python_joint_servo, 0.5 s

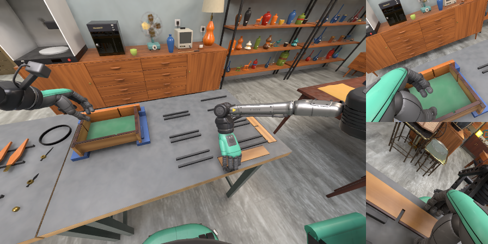R joints 93 52 -115 98 -71 94 37, 353 -261 15, 0 0 -100, -99 -11 0, 57, tips 15 11 124, 21 83 125, 4 84 125, -12 84 122, -27 86 109. L joints 43 71 -29 118 68 -65 53, 508 253 211, 6 -38 -92, -99 -13 -1, 26, tips 15 -26 124, 24 -67 125, 6 -67 125, -10 -40 66, -21 -39 60. Torso joints 289. Base. Head -10 40. Camera 118 -15 507, 70 -14 -70, -18 -98 1
right.servo_j([1.628, 0.904, -2.001, 1.716, -1.247, 1.634, 0.645])
right.gripper.move(0.057)
right.move_thumb(0.015, 0.011, 0.124)
right.move_index(0.021, 0.083, 0.125)
right.move_middle(0.004, 0.084, 0.125)
right.move_ring(-0.012, 0.084, 0.122)
right.move_little(-0.027, 0.086, 0.109)
left.servo_j([0.744, 1.245, -0.511, 2.053, 1.188, -1.128, 0.928])
left.gripper.move(0.026)
left.move_thumb(0.015, -0.026, 0.124)
left.move_index(0.024, -0.067, 0.125)
left.move_middle(0.006, -0.067, 0.125)
left.move_ring(-0.010, -0.040, 0.066)
left.move_little(-0.021, -0.039, 0.060)
torso.move(0.289)
base.move(0.000, 0.000, 0.000)
head.move(-0.178, 0.699)

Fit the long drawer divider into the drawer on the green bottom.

right.servo_j([1.631, 0.908, -2.001, 1.726, -1.253, 1.631, 0.651])
right.gripper.move(0.050)
right.move_thumb(0.015, 0.016, 0.124)
right.move_index(0.021, 0.078, 0.125)
right.move_middle(0.004, 0.079, 0.125)
right.move_ring(-0.012, 0.079, 0.122)
right.move_little(-0.027, 0.082, 0.109)
left.move_index(0.023, -0.067, 0.125)
left.move_middle(0.007, -0.067, 0.125)
left.move_ring(-0.010, -0.040, 0.065)
left.move_little(-0.021, -0.038, 0.059)
